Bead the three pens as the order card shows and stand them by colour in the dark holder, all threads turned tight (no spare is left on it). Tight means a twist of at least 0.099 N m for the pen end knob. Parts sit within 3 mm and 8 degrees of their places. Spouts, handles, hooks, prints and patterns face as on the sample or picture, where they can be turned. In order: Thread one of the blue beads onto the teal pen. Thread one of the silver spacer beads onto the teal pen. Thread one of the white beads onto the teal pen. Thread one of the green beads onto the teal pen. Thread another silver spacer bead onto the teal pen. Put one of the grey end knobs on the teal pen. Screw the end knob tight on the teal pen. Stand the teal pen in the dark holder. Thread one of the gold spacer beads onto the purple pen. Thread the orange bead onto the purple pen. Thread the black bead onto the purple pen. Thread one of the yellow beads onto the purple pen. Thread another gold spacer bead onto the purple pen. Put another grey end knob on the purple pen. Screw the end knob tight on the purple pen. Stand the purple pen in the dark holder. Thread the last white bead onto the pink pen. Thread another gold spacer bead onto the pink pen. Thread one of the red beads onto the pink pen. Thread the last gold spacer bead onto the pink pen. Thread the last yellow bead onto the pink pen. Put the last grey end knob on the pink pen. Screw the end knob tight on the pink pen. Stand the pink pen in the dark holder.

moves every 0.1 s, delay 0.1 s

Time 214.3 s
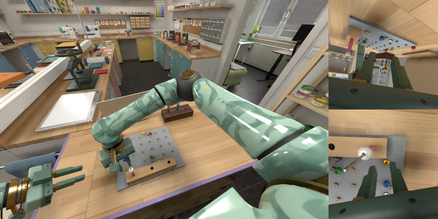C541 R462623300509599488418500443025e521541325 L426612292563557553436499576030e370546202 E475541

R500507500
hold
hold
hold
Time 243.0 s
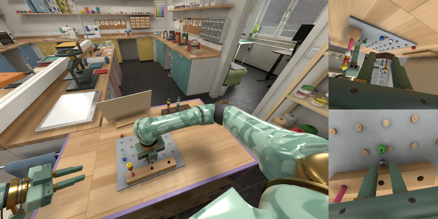C541 R488626310500600499591500542023e558570329 L426612292563557553436499576030e370546202 E475541

R501501500
hold
R500500499
hold
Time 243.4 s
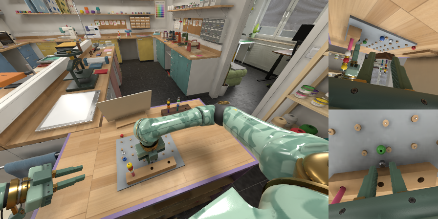C541 R489627310500600500591500542023e559570328 L426612292563557553436499576030e370546202 E475541

R499503499
R498510500
R498515500
R499516499
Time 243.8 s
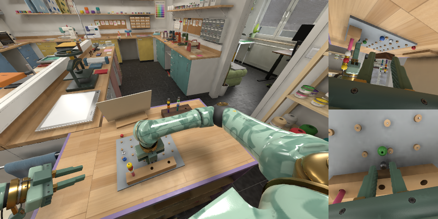C541 R488630310500600500591500542023e558572328 L426612292563557553436499576030e370546203 E475541

R500512499
R501507499
R500503500
hold
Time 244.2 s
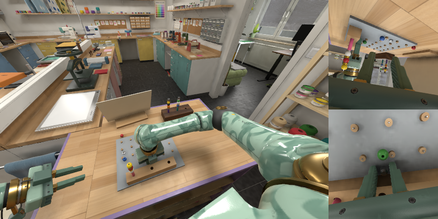C541 R488635309500600500591500542023e558575326 L426612292563557553436499576030e370546203 E475541

R500499500500500500477
hold
hold
hold
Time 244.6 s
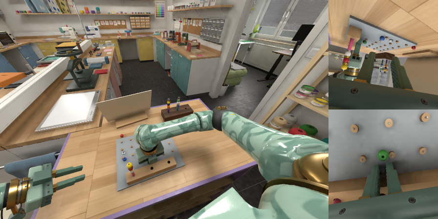C541 R488635309500600499591500542013e558575326 L426612292563557553436499576030e370546202 E475541

R500495499
R500485499
R498472498500497500500
R496460496500491500500
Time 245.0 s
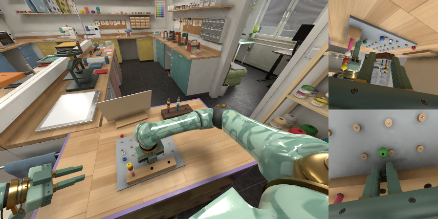C541 R488630309500600500590500543013e558573327 L426612292563557553436499576030e370546202 E475541

R492454492500484500500
R488456488500476499500
R485460485500470499500
R484462484500469500500e476482502
